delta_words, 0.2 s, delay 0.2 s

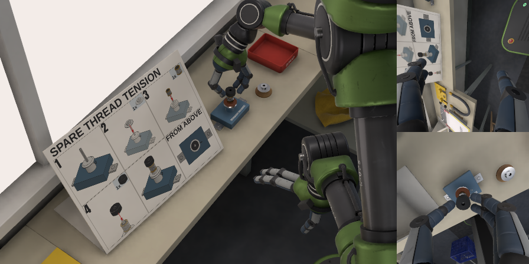R 56 1249 1202, 2 100 -1, 90 -2 44, 28, tips 0 -23 145, 12 22 146, -12 22 147. L 157 1162 783, -43 82 38, 62 57 -54, 126, tips 0 75 145, 12 -74 147, -12 -74 147. Base. Camera 1349, -2 76 65, 100 2 0

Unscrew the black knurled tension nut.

R left 2 up 1 cw 23 tipleft 1 close 12t500506500i500496500m500494500 L right 0 tipaway 0 B500500500
